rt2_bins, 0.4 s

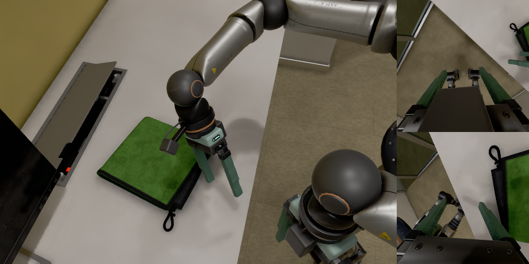R 456 -266 75, -10 47 -87, 19 -85 -48, 80. L 473 -31 213, 0 0 -100, 0 -100 0, 80. Camera 708 74 798, -30 -53 -79, -86 50 0

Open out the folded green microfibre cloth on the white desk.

0 143 90 132 70 108 176 0 128 128 128 128 128 128 0
